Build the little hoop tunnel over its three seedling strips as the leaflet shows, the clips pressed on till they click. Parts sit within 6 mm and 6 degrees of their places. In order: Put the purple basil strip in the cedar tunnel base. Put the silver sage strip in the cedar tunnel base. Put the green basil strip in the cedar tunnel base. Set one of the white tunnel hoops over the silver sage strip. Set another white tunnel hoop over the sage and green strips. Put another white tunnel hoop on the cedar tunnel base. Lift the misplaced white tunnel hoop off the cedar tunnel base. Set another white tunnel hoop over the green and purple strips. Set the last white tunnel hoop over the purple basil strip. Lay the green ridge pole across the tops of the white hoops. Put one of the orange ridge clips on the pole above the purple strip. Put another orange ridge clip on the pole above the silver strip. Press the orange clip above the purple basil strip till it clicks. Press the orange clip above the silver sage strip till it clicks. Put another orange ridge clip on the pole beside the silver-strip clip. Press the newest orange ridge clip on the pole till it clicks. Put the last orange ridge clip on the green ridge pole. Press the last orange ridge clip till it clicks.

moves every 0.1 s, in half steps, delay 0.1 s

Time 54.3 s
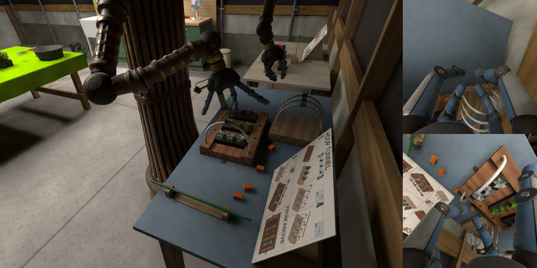C536 R532612449532594486541499591023t500479679i639500663m500521679r358500661e413571422 L613624566540591491581469550039t500530679i529500679m500471679r471500679e604498654

R593494538498502490500i505500496
R593498538500500489500i505500496r499500499
R590502538501500487500r499500499
R592504537502500489500
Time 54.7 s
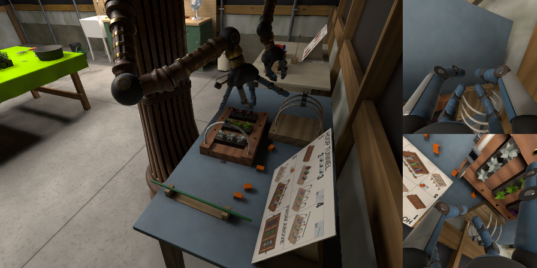C536 R554611457537592486541498591024t500479679i645500659m500521679r355500659e435574423 L613624566540591491581470550039t500530679i529500679m500471679r471500679e604498654

R593504538504498490500
R594504537504498493500
R594502537504500496500r498500498
R593502538
